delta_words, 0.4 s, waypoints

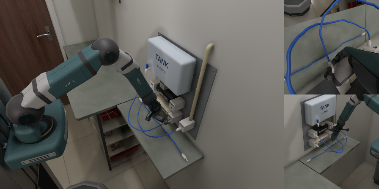R 138 827 701, 73 63 -25, -33 65 68, 2, tips 21 33 107, 19 57 108, 6 45 63. Camera 1775, 0 65 76, 100 0 0

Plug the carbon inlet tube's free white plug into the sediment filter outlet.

R left 4 down 3 away 6 tipnear 4 ccw 4 tipleft 3 close 2t497517491i504482487m500500500
